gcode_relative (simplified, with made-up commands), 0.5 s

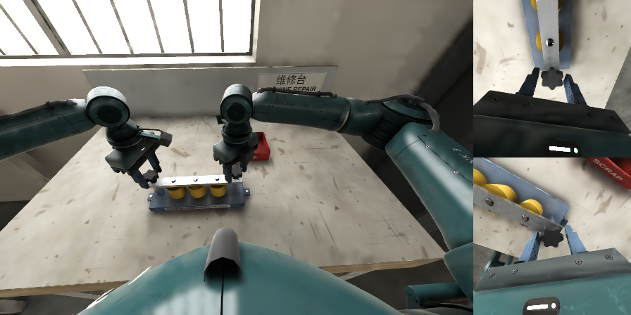R 405 -21 108, -1 1 -100, 64 -77 -2, 49. L 405 220 110, -1 0 -100, -96 30 0, 49. Base. Head -3 45. Camera 111 -5 461, 71 -4 -70, -6 -100 0

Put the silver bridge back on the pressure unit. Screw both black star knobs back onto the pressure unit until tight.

T1 G91 G1 X0.1 Y0.0 Z0.1 A0.3 B0.0 C10.4 S27.3
T2 G91 G1 X-0.4 Y0.6 Z-0.4 A-0.1 B0.0 C10.6 S27.2
